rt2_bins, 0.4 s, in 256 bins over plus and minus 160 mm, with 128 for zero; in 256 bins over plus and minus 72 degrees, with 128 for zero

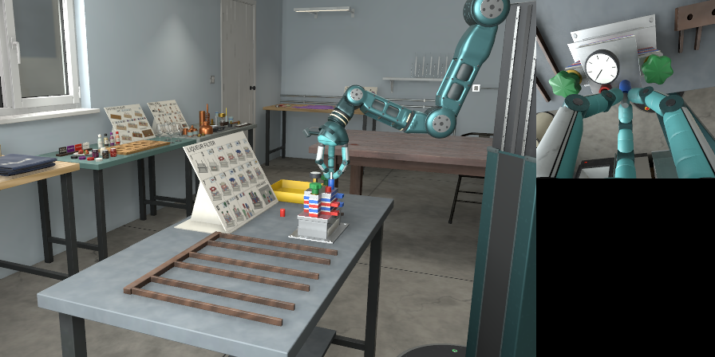R 486 -115 986, 0 0 -100, -98 -21 0, 9, tips 0 -13 153, 11 6 153, -11 6 152. Base. Camera 1077 1317 1316, -25 -94 -22, -97 26 1

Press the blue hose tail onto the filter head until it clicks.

0 128 128 128 128 128 128 228 128 126 128 130 130 127 125 129 128 128 128 128
